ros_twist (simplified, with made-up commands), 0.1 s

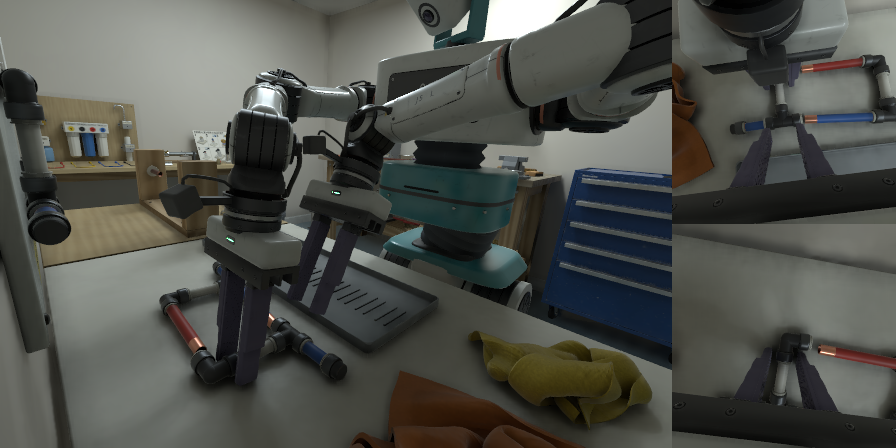R 571 36 15, 15 1 -99, 2 -100 0, 38. L 460 33 59, 45 1 -89, 3 -100 0, 38. Base. Camera 715 339 282, -68 -68 -27, -72 69 5

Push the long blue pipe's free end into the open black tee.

right_twist: {linear: {x: -0.002, y: -0.011, z: 0.069}, angular: {x: -0.01, y: 0.00, z: -0.08}}
right_gripper: {position: 0.026}
left_twist: {linear: {x: 0.000, y: 0.000, z: 0.000}, angular: {x: 0.00, y: 0.00, z: 0.00}}
left_gripper: {position: 0.038}
cmd_vel: {linear: {x: 0.000, y: 0.000}, angular: {z: 0.00}}
